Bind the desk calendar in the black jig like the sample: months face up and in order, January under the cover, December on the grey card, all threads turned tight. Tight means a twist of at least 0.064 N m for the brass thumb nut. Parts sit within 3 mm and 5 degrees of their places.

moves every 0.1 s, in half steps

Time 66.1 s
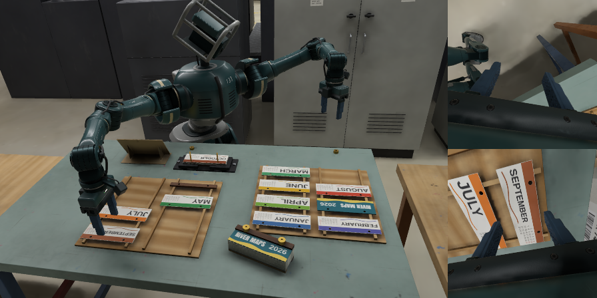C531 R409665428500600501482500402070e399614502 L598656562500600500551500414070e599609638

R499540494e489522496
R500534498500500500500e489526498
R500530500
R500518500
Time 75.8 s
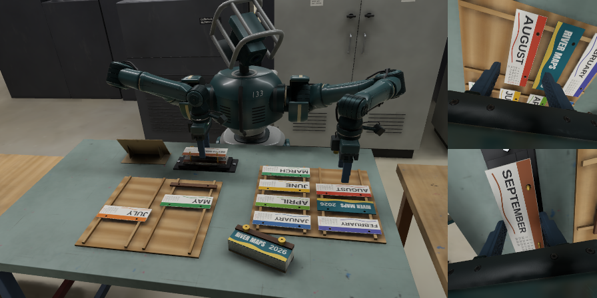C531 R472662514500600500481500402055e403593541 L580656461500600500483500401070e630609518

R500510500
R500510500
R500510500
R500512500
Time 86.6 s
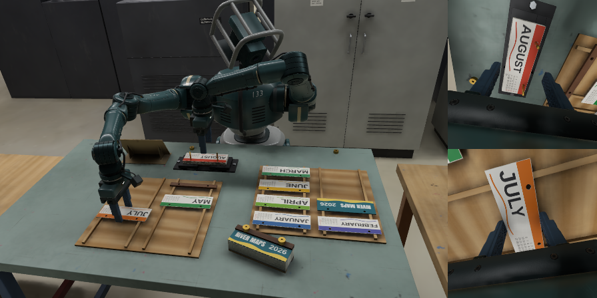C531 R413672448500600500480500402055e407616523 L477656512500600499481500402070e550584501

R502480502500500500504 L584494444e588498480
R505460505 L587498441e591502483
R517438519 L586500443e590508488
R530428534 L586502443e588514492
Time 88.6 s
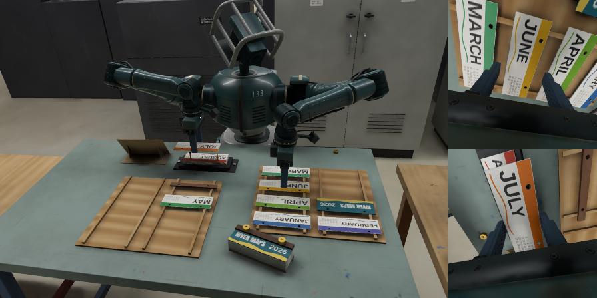C531 R467654512500600500481500402055e400594545 L538665471500600500482500402070e608601500

R531512538
R526512531
R514510517
R505504505
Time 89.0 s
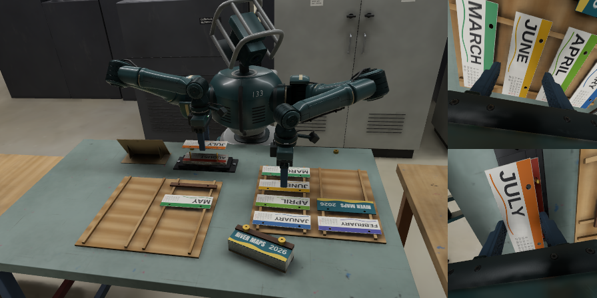C531 R473657518500600500481500402055e402592543 L538665471500600500482500402070e608601500

hold
hold
R500500498
R499502494
R498502490
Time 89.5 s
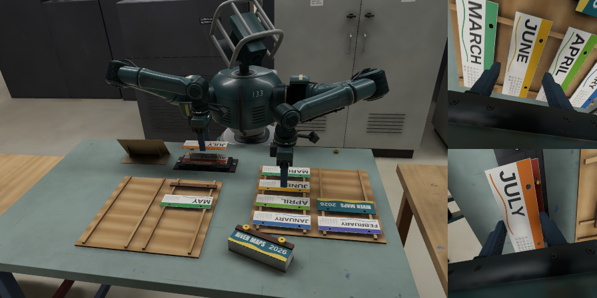C531 R473657518500600500482500402055e402593543 L538665471500600500482500402070e608601500

R497502488
R499502488
R500502490
R498504492
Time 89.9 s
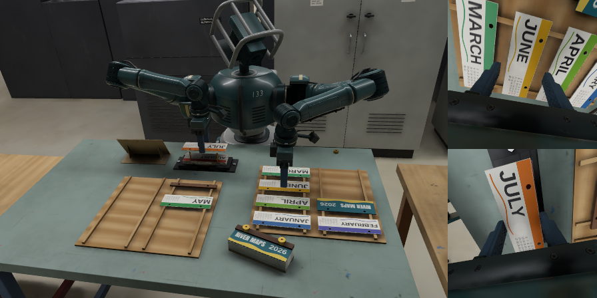C531 R473658515500600500481500402055e403593542 L538665471500600500482500402070e608601500

R499508494
R499510496e502498500
R500510500
R500510500
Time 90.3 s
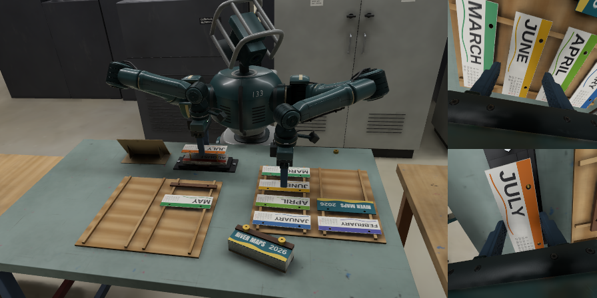C531 R472659515500600500482500402055e403593541 L538665471500600500482500402070e608601500

R500510500
R500510500
R500510500
R500512500
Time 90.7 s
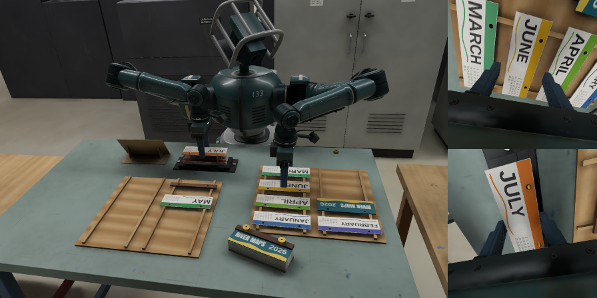C531 R472662515500600500482500402055e403594540 L538665471500600500482500402070e608601500

R500512500
R500510500
R500510500
R500510500
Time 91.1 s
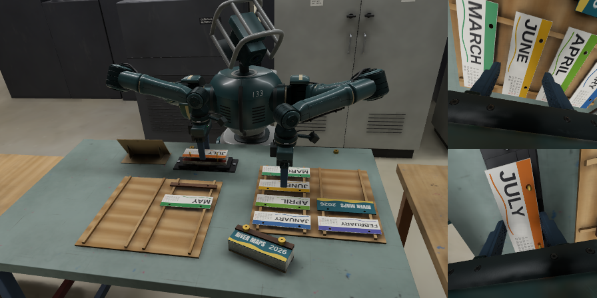C531 R472664515500600500482500402055e403595540 L538665471500600500482500402070e608601500

R500510500
R500510500
R500512500
R500512500
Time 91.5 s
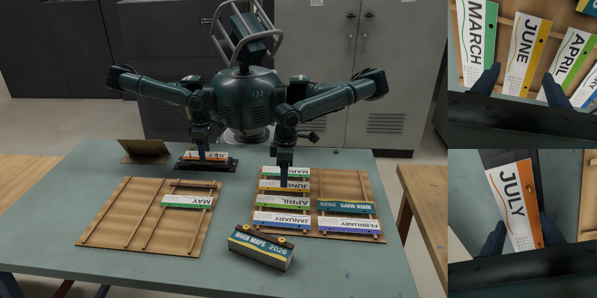C531 R472667515500600500482500402055e403596539 L538665471500600500482500402070e608601500

R500510500
R500510500
R500514500
R500500500500500500500
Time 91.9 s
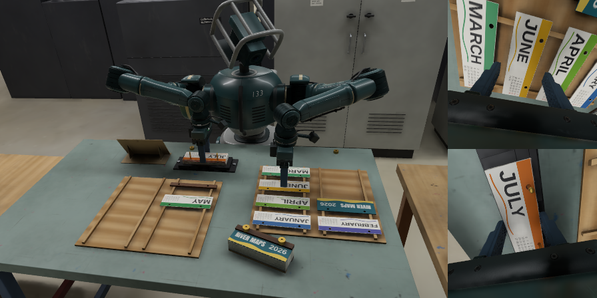C531 R472667515500600498481498402055e403596539 L538665471500600500482500402070e608601500

R500500500502500500500
hold
hold
hold
hold
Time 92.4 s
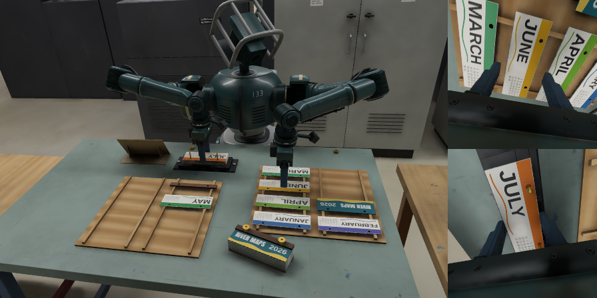C531 R472667514500600499482499402055e403596539 L538665471500600500482500402070e608601500

R500500500500500500515 L500516500
L502532502500502500500
L502538502
R500498500 L500532500500500500479
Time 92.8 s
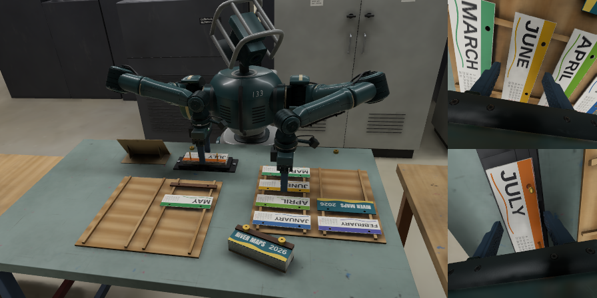C531 R472667515500600499482499402070e403596539 L538670471500600500481500402070e608603499

R500486500 L498518500
R500468498 L500506500
R497446497
R490436490 L500502500
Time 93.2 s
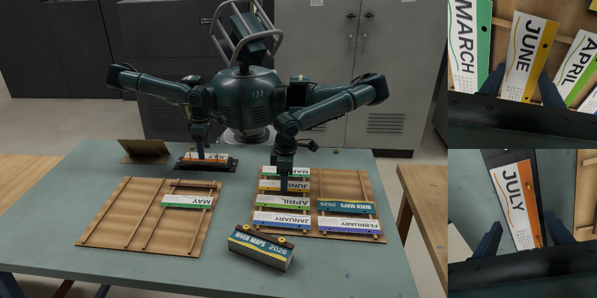C531 R472661514500600499482499402070e402595541 L538673471500600500481500402055e608604498

R467456464 L500502500500500500493
R443482437e479516515 L500498500500500500504
R429498424502500500500e479522509 L498482500
R429500422 L493462506
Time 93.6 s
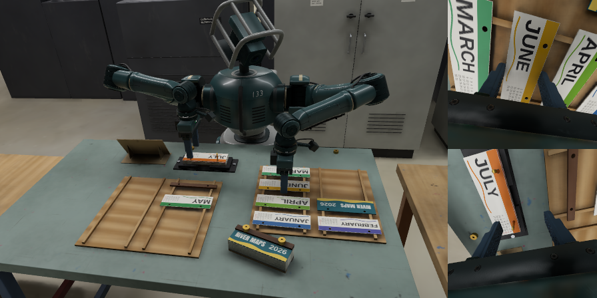C531 R462655503501600500482500402070e398597544 L538671471500600500481500402055e608604498

R429502424 L481438515
R434502427 L465426525
R443500437 L445436539e460456503
R451500448 L428456553e444456498
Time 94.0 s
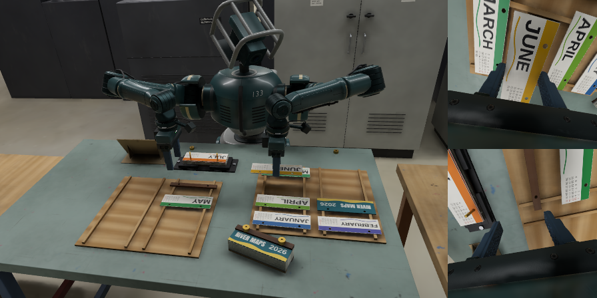C531 R448655487501600500482500402070e396602543 L531658477500600500481500402055e603596499

R459500456 L416476562e435462492
R466502461 L414490563e428470490
R469500464 L414496563e422474491
R473500471 L414498563e421478494
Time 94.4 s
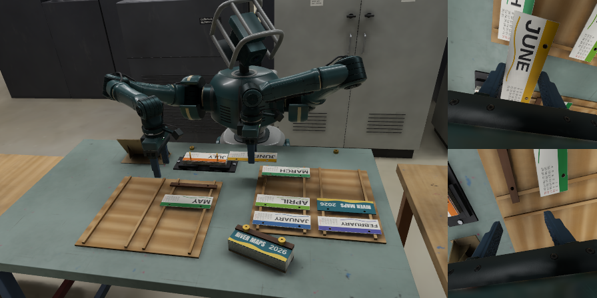C531 R439655479501600500482500402070e397603541 L512654490501600500481500402055e587589498

R484500483 L412498563500502502500e415478497
L412500563e413480504
L415500560e414484509
L419500560e417488513
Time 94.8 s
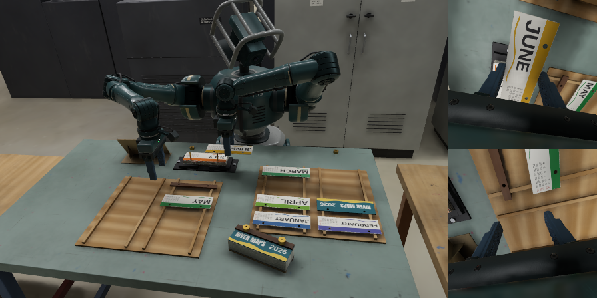C531 R437655476500600500482500402070e397604540 L493654504500600500481500402055e567584498

L432500551e429492512
L443504540e441496511
L454508531e451500511
L460510530e455502510
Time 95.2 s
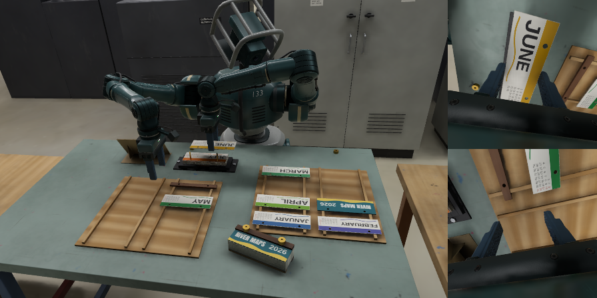C531 R437655477500600500482500402070e397604540 L480655513500600500481500402055e553583501

L464512529e460504511
L467514524e463506510
L480510513e479504505
L495502503e494500499
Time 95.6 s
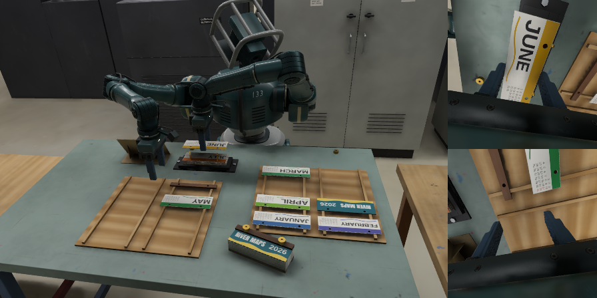C531 R437655477500600500482500402070e397604540 L474658518500600500481500402055e546584503

hold
hold
hold
L499502496
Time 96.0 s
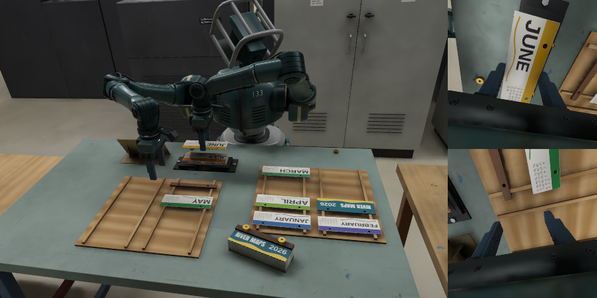C531 R437655477500600500482500402070e397604540 L474658518500600500481500402055e546584503

L498502490
L499504488
L499504488
L498502490500498500500
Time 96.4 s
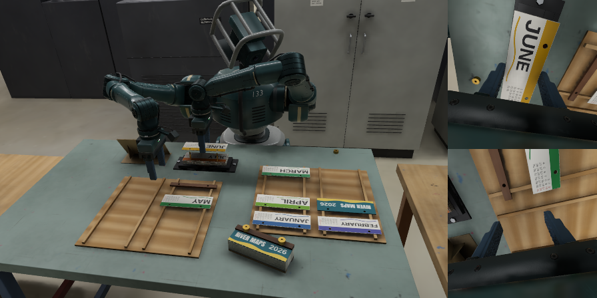C531 R437655477500600500482500402070e397604540 L473658516500600500481500402055e546585502

L498502490
L499506494
L499510496
L500512498
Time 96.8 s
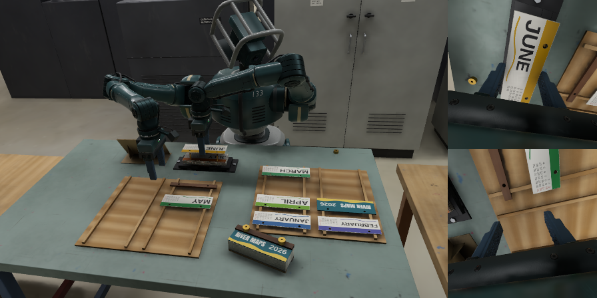C531 R437655477500600500482500402070e397604540 L473660515500600500481500402055e546586501

L500512500
L500510500
L500510500
L500512500
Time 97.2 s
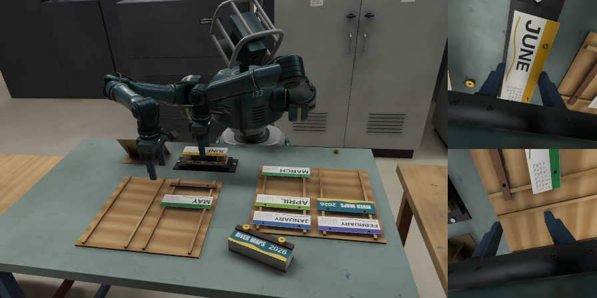C531 R437655477500600500482500402070e397604540 L473662515500600500481500402055e545587501

L500512500
L500512500
L500510500
L500510500
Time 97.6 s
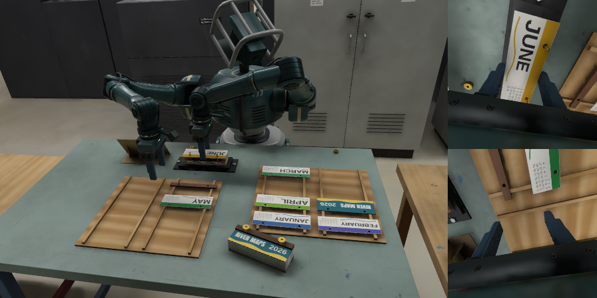C531 R437655477500600500482500402070e397604540 L473665515500600500481500402055e545588500

L500512500
L500512500
L500510500
L500510500
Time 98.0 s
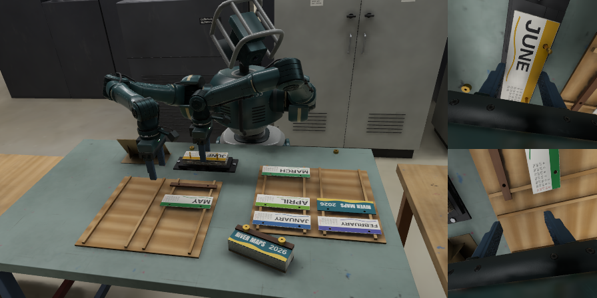C531 R437655477500600500482500402070e397604540 L473667515500600500481500402055e544589500

L500512500
L500514500
L500500500
hold
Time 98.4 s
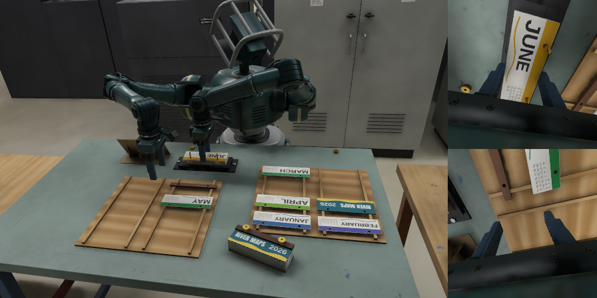C531 R437655476500600500482500402070e397604540 L473667515500600500481500402055e544589500

hold
hold
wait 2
R510500491 L500500500500500500515
R523502482
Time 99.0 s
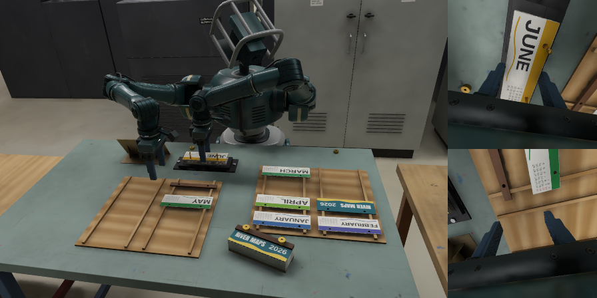C531 R438655476500600500482500402070e398603539 L473667515500600500481500402061e544589500

R538504471500498500500
R552504459 L500498500
R565506450500498500500 L500482500
R569512445500498500500 L502464498
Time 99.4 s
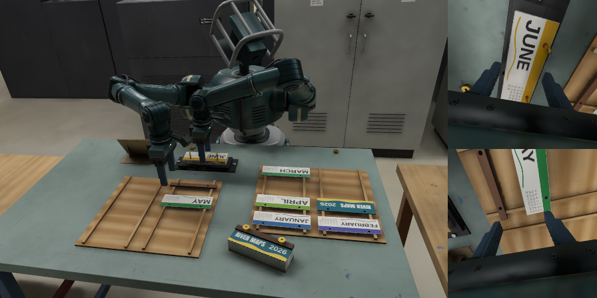C531 R449656467500600500483500402070e406603529 L473666515500600500481500402070e544588500

R561526451 L510446490
R549540462 L520438479
R530540477 L543458455
R514532489e510508490 L567486433
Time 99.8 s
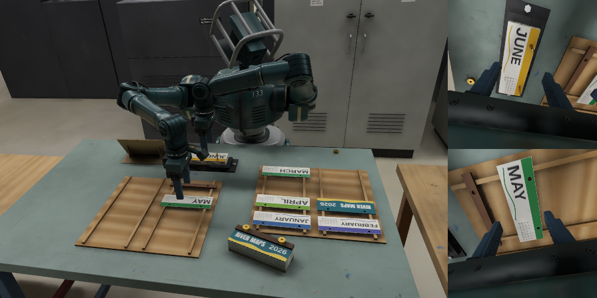C531 R459663459500600500483500401070e416606520 L478655509500600500481500402070e552585500

R505518495e505500497 L576500421
R502506498 L578500419
L576500421e577512486
R500498500 L576500421500502498500e572512492
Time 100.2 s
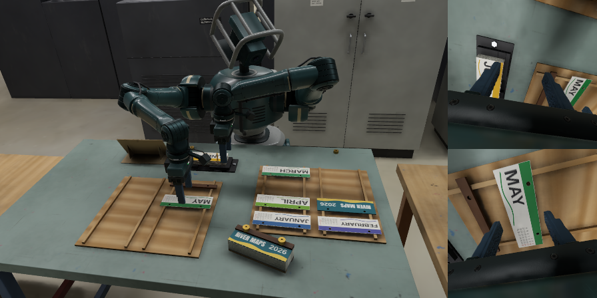C531 R460665458500600500483500401070e417606520 L495655492499600500481500402070e570588495

L578502421e570518494
L578502419e567522495
L576500419e561522498
L576500421e555522500
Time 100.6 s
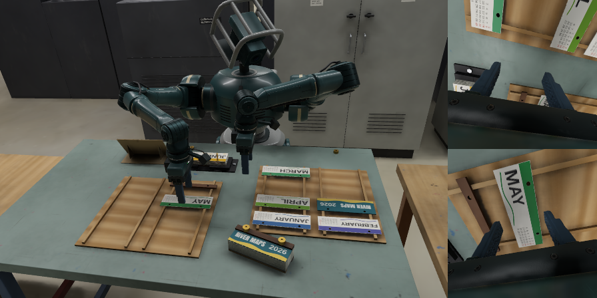C531 R460665459500600500483500401070e416606520 L511655475500600500480500402070e585593494

L578504421e551524501
L576510421e545524500
L569526427e536528498
L559540437e528530496
